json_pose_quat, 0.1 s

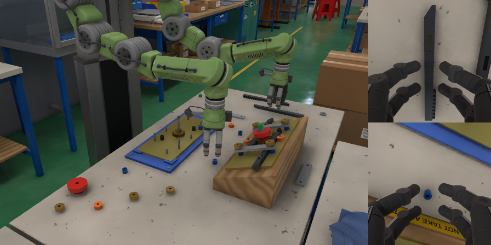R 614 -31 52, 0 0 -100, -69 72 0, 26, tips 18 -21 146, 18 21 147, -18 21 147, -18 -21 147. L 507 458 40, 0 0 -100, -31 95 0, 26, tips 18 21 146, 18 -21 147, -18 -21 146, -18 21 146. Base. Camera 1236 -671 598, -68 57 -45, 64 77 0
{"right": {"position": [0.614, -0.031, 0.052], "rotation": [0.002, 0.373, -0.928, 0.001], "gripper": 0.026, "thumb": [0.018, -0.021, 0.146], "index": [0.018, 0.021, 0.147], "middle": [-0.018, 0.021, 0.147], "ring": [-0.018, -0.021, 0.147]}, "left": {"position": [0.507, 0.458, 0.040], "rotation": [0.001, 0.158, -0.988, 0.001], "gripper": 0.026, "thumb": [0.018, 0.021, 0.146], "index": [0.018, -0.021, 0.147], "middle": [-0.018, -0.021, 0.146], "ring": [-0.018, 0.021, 0.146]}, "base": [0.000, 0.000, 0.000]}

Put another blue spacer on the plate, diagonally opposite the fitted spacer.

{"right": {"position": [0.613, -0.028, 0.052], "rotation": [0.002, 0.583, -0.812, 0.001]}, "left": {"index": [0.018, -0.020, 0.146]}}
